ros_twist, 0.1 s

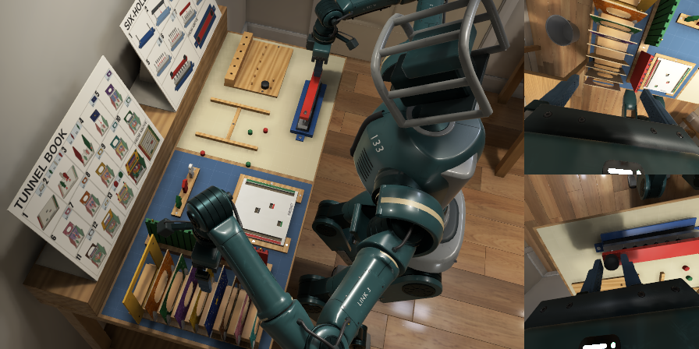R 304 -384 898, 0 1 -100, -5 100 1, 33. L 384 372 1084, -1 0 -100, 0 -100 0, 110. Base. Camera 223 770 2067, 11 -53 -84, -97 -26 4

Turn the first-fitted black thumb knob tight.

right_twist: {linear: {x: 0.000, y: 0.000, z: 0.000}, angular: {x: 0.00, y: 0.00, z: 0.00}}
right_gripper: {position: 0.033}
left_twist: {linear: {x: 0.000, y: 0.000, z: 0.000}, angular: {x: 0.00, y: 0.00, z: 0.00}}
left_gripper: {position: 0.110}
cmd_vel: {linear: {x: 0.000, y: 0.000}, angular: {z: 0.00}}
